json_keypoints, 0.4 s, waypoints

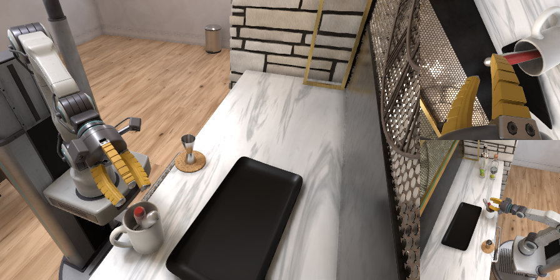R 425 -179 1093, 84 -41 -35, -30 18 -94, 44. Camera 712 -431 1489, -32 71 -62, 92 39 -3
{"arm": {"points": [324.3, -129.6, 1134.7, 434.7, -185.1, 1122.8, 415.8, -173.4, 1063.1]}}

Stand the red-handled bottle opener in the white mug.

{"arm": {"points": [313.0, -124.0, 1229.7, 427.0, -181.9, 1202.5, 374.5, -152.6, 1117.9]}}
